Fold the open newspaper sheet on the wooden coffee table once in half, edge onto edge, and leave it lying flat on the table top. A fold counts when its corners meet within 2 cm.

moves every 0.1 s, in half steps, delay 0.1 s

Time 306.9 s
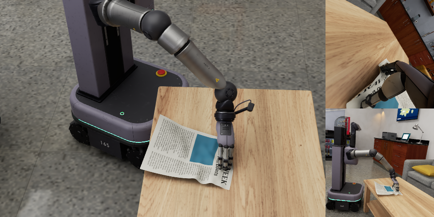C542 R533819543494600498499498400081t512490603i518589604m503589605r490590602e482728594

hold
hold
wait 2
Rt501499500
hold
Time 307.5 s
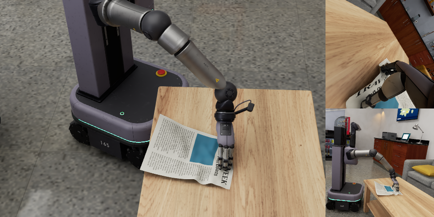C542 R533819543494600498499498400081t512490603i518589604m503589605r490590602e482728594

R498504502t500505501i500494501m500495500r500495500
hold
R498502504m500495500
Rt500506502i500497501m500499500r500495500
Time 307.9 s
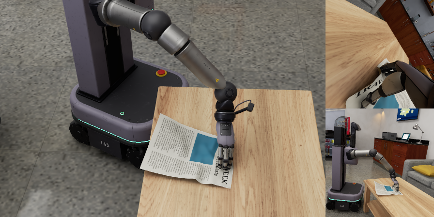C542 R533819543494600498499498400081t512491603i518584605m503586605r490585602e482728594

R498502502t500506502r500495500
hold
hold
R498504502500500500500t501506501i500498500m500499500r500499500
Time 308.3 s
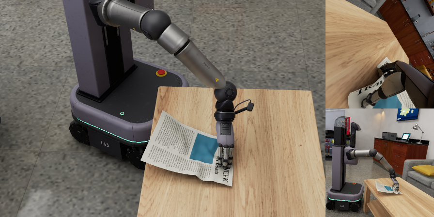C542 R533818544494600498499498400079t512493604i518583606m503586605r490580602e482728594

Ri500497500
Rr500499500
Rt501505501i500497500m500498500r500498500
hold
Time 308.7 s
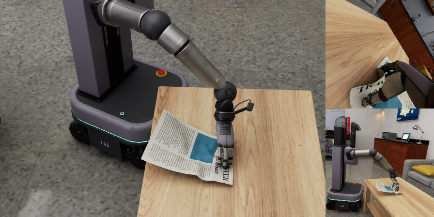C542 R533819544494600499499499400076t512494604i517581605m503585605r490579602e482728593

Rt501504501
Ri500499500r499498500
hold
hold
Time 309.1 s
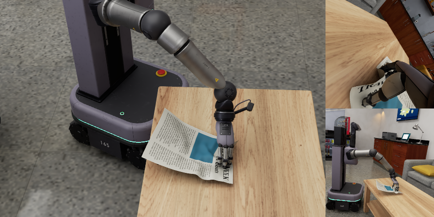C542 R533819544494600499499499400075t512494604i517580605m503584605r489577602e482728593

Rt501503500
hold
hold
Rm500499500r500499500
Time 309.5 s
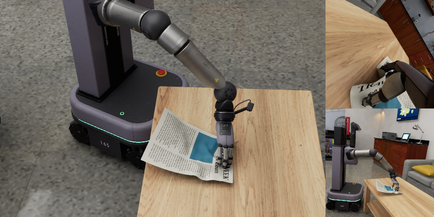C542 R533819544494600499499498400075t512495604i517580605m503584605r489577602e482728593

Rt500503501i500499500r500498500
hold
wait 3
R500494500
R500482500
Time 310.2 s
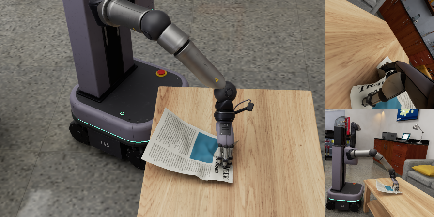C542 R533819544494600499499499400074t512495604i517580605m503583605r489576602e482728593

R500466500
R498448502
R496434504t500498500i500504500m500501500r500508500e476458497
R490426505
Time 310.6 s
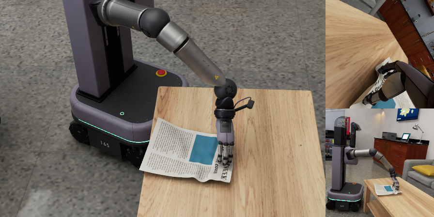C542 R533813543494600498499498400071t512497605i517579605m503583605r489576602e480723594

R484432507r500507500
R486454507
hold
hold
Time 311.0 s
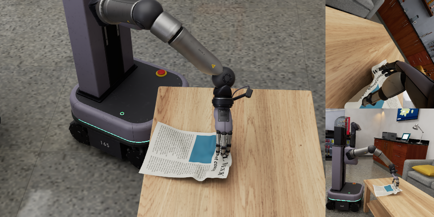C542 R531804544494600498499498400076t512495605i517583605m503584605r489584603e476717593

hold
hold
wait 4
R500490502500492500500t500498499i500503500m500503500r500503500
R498480504500484500500t500494498i500506499m500506500r500506500
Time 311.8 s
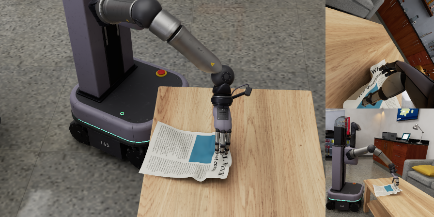C542 R531803544494600499500498400077t512495605i517584605m503584605r489585603e476717593

R494468504500474500500
R488460507500466500500
R481458509500460500500
R473460512500458500500
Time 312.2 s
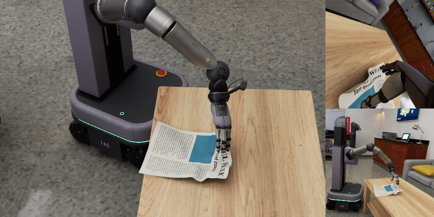C542 R529798545494600497517498401081t512489603i518589604m503589605r489590603e470711593

R463464518500458500500
R457468521500456500500e420462491
R446472525500456500500e410466491
R440478529500456500500e404472490
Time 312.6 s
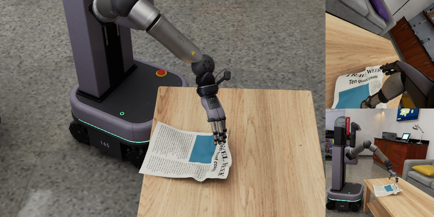C542 R523793548495600496540498408081t512489603i518589604m503589605r489590603e457704591

R432484534500456500500
R426488538500456500500
R424494538500458500500
R426498538502462500500
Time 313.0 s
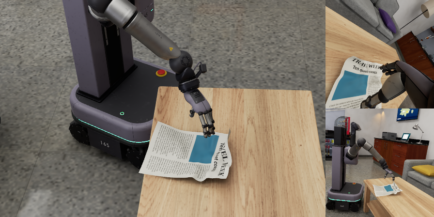C542 R511790553496600494562498421081t512489603i517589604m503589605r489590603e441701591

R438500532502470502500
R452500525502480502500
R471500516500488502500
hold
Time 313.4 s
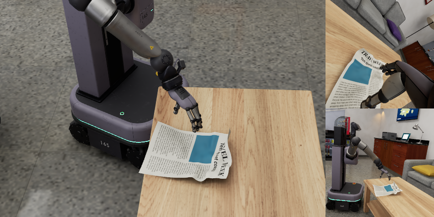C542 R502790557497600495572499431081t512489603i517589604m503589605r489590603e430700592

R496500504500498500500
hold
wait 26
R499508490
R499520480500498500500
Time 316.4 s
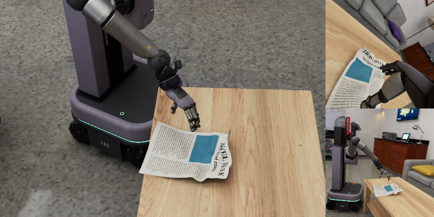C542 R502791557497600495573499431081t512489603i517589604m503589605r489590603e430700592

R498538468500494500500
R496550462500492500500
R496562460500492500500
R496570462500492500500
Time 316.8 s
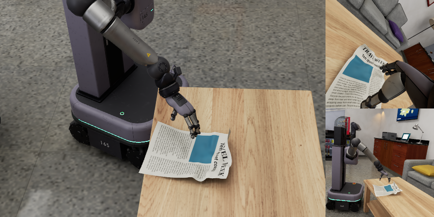C542 R501797552497600495575499434081t512489603i517589604m503589605r489590603e431706588

R498576468498492500500
R497578476498492500500
R497572484
R499562490500494500500
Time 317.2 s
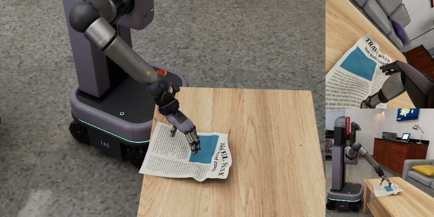C542 R501809547497600494578499437081t512489603i517589604m503589605r489590603e431717582

R498544496
R500530498
R500520500
R500514500
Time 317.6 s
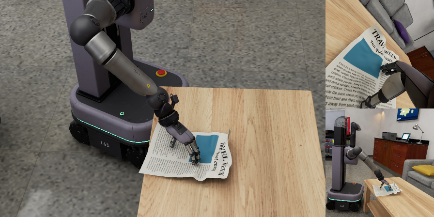C542 R501817546497600494579499439081t512489603i517589604m503589605r489590603e431723579

R500512500
R500508502
R500506502
hold
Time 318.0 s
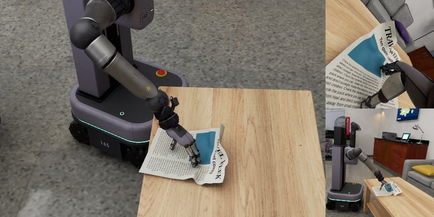C542 R501819546497600494579498439081t512489603i518589604m503589605r489590602e431724579

Rr501500499
Rt501501501m500500501
hold
hold
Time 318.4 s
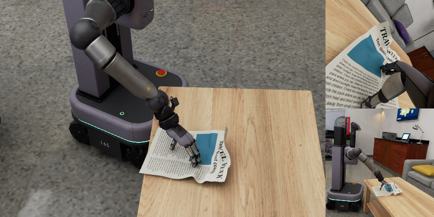C542 R501819546497600494579498439081t512489603i517589604m503589605r490590602e431724579

hold
Rm501501500
Rt502500500r500500501
R498504502500498500500
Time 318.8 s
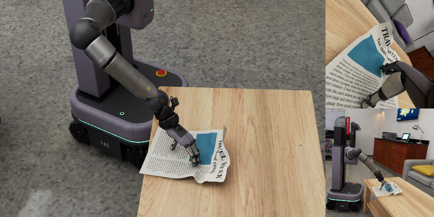C542 R501819546498600494579498439081t512490603i517589604m503589605r490590602e431724579

R496506504500496500500
R490506507500492500500
R481506511500486500500
R473508514500482500500
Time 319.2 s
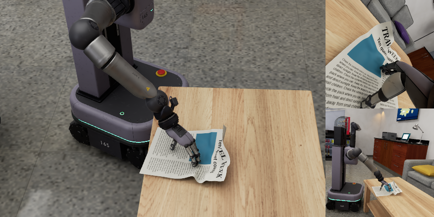C542 R500819546498600494581498441081t513490603i517589604m504590605r490590602e430724579

R465508516500476500500
R461508520500472500500t501500499
R459508520500472500500t500501500
R461506518500474500500m499500500
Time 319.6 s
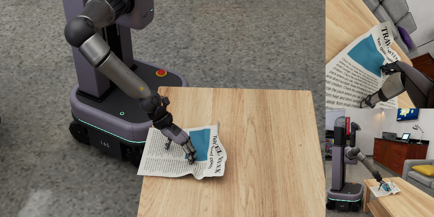C542 R495819549498600494588498452081t514491603i517589604m504591605r490590603e426722580

R467506514500478500500t500501500m499499500
R475506511500484500500
R486506507500490500500t500502500m500498500
R492504504
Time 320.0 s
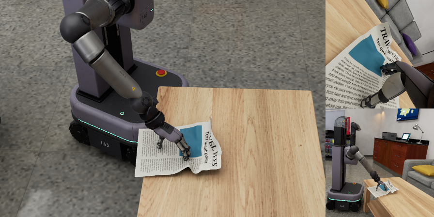C542 R491819551499600494593499462081t514492603i517589604m503591605r490590603e424720582

R496496502t500502500
R498484502
R498464500m500498500
R500446500t499498500m500499500
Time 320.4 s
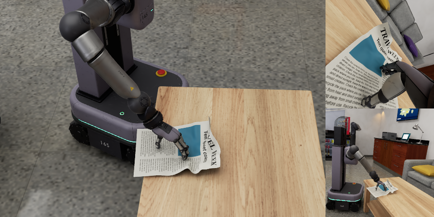C542 R490818551499600494593499464081t514494603i517589604m503589605r490590603e424718582

R500438502t499496500
R500442502t499496500m500501500
R500460502
hold
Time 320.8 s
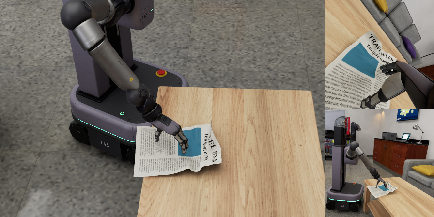C542 R490809551499600494593498464081t513490603i517589604m503589605r490590603e426709586

hold
hold
hold
hold
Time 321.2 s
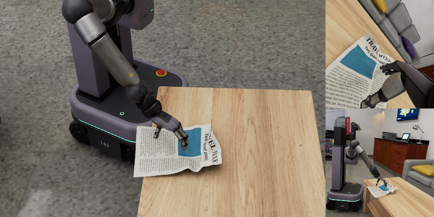C542 R490807551499600494593499464081t513490603i517589604m503590605r490590603e427708587

Rm500499500
Ri499500500m500483499r499494501
Ri497500500m501463488r500465496
Ri496500500m502453469r501446473
Rm502465463r502455456
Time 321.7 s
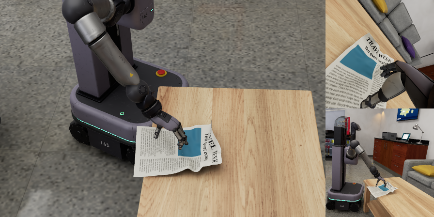C542 R490807551499600494593499464069t513490603i515589604m504552592r490554597e427708587

Ri498500500m501484473r502479462
hold
Rm500499495r501499494
Rt500502501i500499500m500500496r500501495
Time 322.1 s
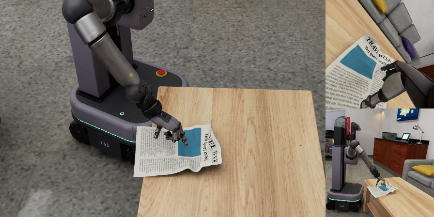C542 R490807551499600494593499464061t513490603i513589604m505536565r492533559e427708587

R492498500500500498500t500514501i500491501
R478496499500498494500t500516501i500489501
R462496498501496486500t500513500i499485501
R456496501501492478500t500511500i500486501e445512509
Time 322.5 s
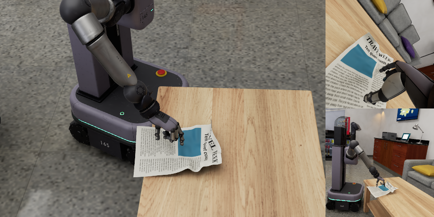C542 R487807550502600494593496464040t513504604i513577605m505536562r492534555e422709587

R454494497500492470500t500513500i500487500e479494511
R448492491496492462500t500508500i500489500e506486508
R443488483493492455500i500495500e510492503
R435492484493490451500t500502500i500496500e506508492
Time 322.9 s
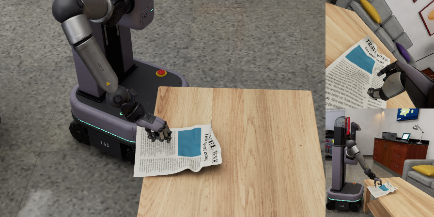C542 R479806550522597495593478469023t512515604i513563606m505536562r492534555e420708589

R432496490495488452500t500502500e503524484
R432504498497488452500i500496499e499540476
R432510502499488452500t500503499i500495499m500500498r500500498e496556472
R434516506499488452500t500502500i500497500m501500500r500499500e490572469
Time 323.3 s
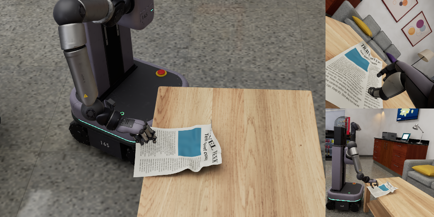C542 R469806548547588495585453476019t513517604i513559605m505536562r492534555e420713586

R435524508499488452500t500501500i500502500m500500501e484588469
R439532508497488452500r500500501e467606474
R446542507497488454500
R460550506498490460500
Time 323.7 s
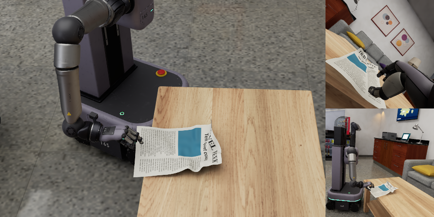C542 R460811549569572498570431482018t513518604i513561605m505536563r492534555e416728581

R478554505500492470500
R504550502499496482500
R528542502
R544526503
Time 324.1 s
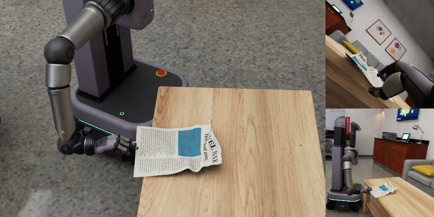C542 R459819550579562500561422484019t513518604i513561605m505536563r492534555e407745583

R550510505
R542498504
R530492506
R518492505
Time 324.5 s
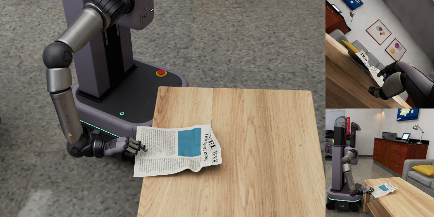C542 R466820551579562500561422484019t513518604i513561605m505536563r492534555e406747584

hold
hold
hold
Ri500501500
R502494500500500502500t500505500i500497500
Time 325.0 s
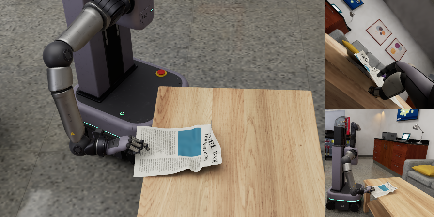C542 R467819551579562500561422484019t513518604i513562605m505536563r492534555e406746583

R502490500500500504500
R502488500500498508500
R504486500500498508500t500504500i500497500
R504484500500500508500t500504500i500497500
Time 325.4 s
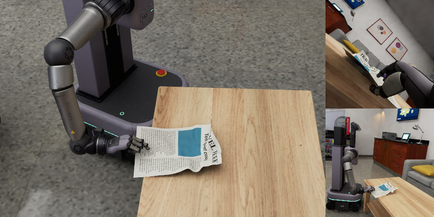C542 R467818551577564501563424485012t513523604i513559605m505536563r492534555e408742582

R504482500500500508500i500497500
R504480500500500508500t500503500i500497500
R506480500500500508500t500504500i500497500
R506478502500500508500i500497500
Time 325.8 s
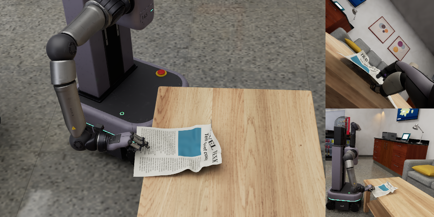C542 R468815551574567500567427485006t513527604i513555605m505536563r492534555e412737581

R506478502499500510500t500504500i500496500
R506476500499500510500t500504500
R506476500501500510500t500504500i500496500
R508476500501500514500t500504500i500496500
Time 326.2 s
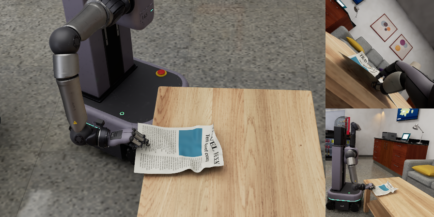C542 R469812551570571500570431485000t513532604i513551605m505536563r492534555e415730581

R512474501501500522500t500504500i500496500
R518470501500498532500t499504500i500496500
R522464501500498542500t499504500i500496500e557412517
R526462502499500548500t500505500i501495500
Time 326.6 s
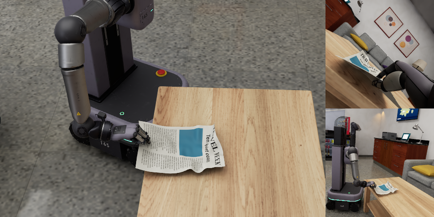C542 R471808551558581501581443485000t513535605i513548606m505536563r492534555e422719582

R528462502499500550500t500506499i501494499
R528464502499500552500t500506499i501493498
R530468502499500552500t500505499i501495499
R530470502499500552500t500509497i501491497m500500498r500500499
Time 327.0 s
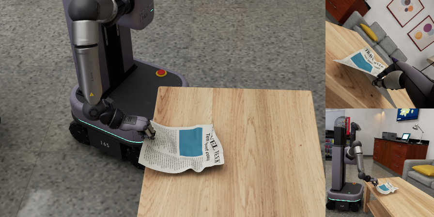C542 R474803551533595501594468485000t513535606i513548606m505536563r492534555e435705588

R532472500499500552500m500500497r500500498
R532476502499500552500i501490497r500500497
R530480502499500552500m500500497
R530482502499500552500r500500498
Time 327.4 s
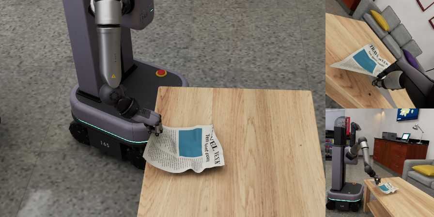C542 R478799551504600500599496485000t512535606i513547606m505536559r492534553e453697596

R530486502499500552500r500501498
R528488502499500552500m500500499
R528490502499500550500e609524557
R528490502499500550500e603534556
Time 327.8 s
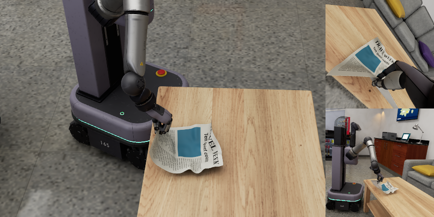C542 R482797551475597500596525486000t512535606i513546606m505536558r492535551e473698606

R528492502499500552500e599546554
R528494502499500552500
R528496502499500552500
R530500502499500552500
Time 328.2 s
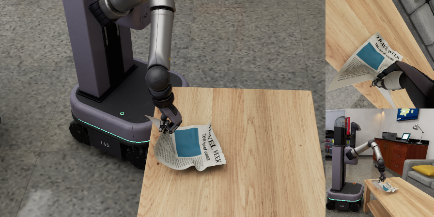C542 R485795551448585500584552486000t512535606i513546606m505536558r492535551e488707614

R530502502499500552500
R532506502499500552500
R534506502499500552500
R536508502499500552500
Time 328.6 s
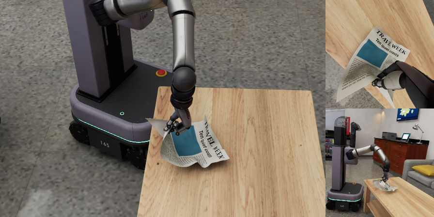C542 R490796551425566499566574485000t512535606i513546606m505536558r492535551e498720619

R538510502499500550500
R546514503499500550500
R556516501499500546500
R568516502499500524500
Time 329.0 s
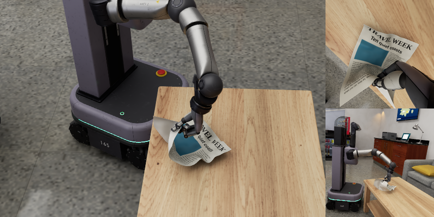C542 R497797551410543499543589485000t512535606i513547606m505536558r492535551e502734618

R572516502498500496500
R568510504500500470500
R560506504501500456500
R554500501501500452500
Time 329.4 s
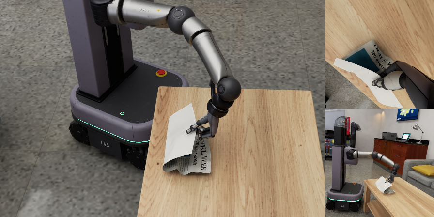C542 R508800551413550499550586485000t512535606i513546606m505536558r492535551e501737615

R554500501499500452500
R552506501498500458500
R546510503500500466500
R530510502499500478500
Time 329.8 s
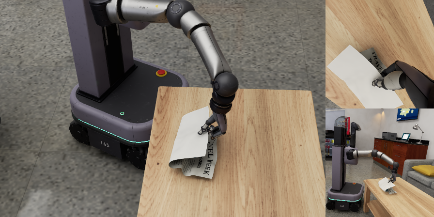C542 R517802551428569499569571485000t512535606i513546606m505536558r492535551e500732615

hold
hold
R502498502500500498500
hold
